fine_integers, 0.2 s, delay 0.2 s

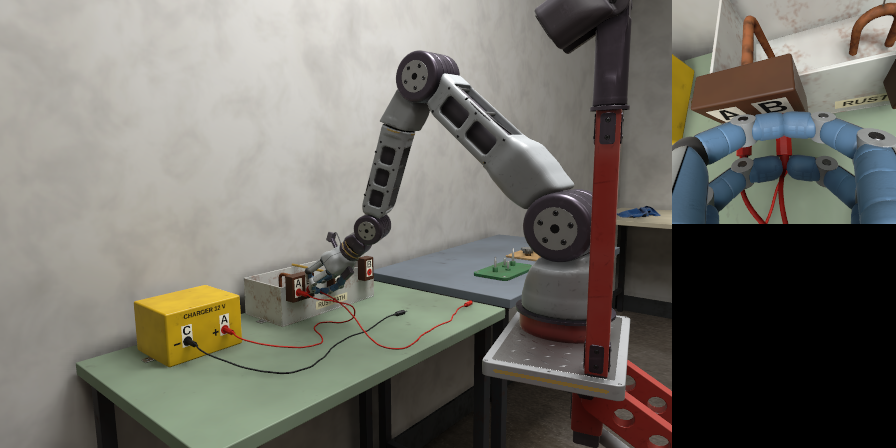R 876 -109 104, 71 -2 -70, -28 -92 -26, 0, tips 18 -4 131, 18 5 132, -18 9 131, -18 -9 130. Base. Camera 127 1048 481, 50 -85 -15, -86 -50 -3
87611,-10874,10398,-27240,5573,-11481,0,1842,-433,13089,1842,473,13161,-1842,944,13060,-1842,-923,13026,0,0,0

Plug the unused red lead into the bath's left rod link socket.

89173,-11240,10466,-27192,5568,-11589,0,1842,1484,11410,1842,-2553,10366,-1842,-1949,10705,-1842,1897,10730,9,-3,-1
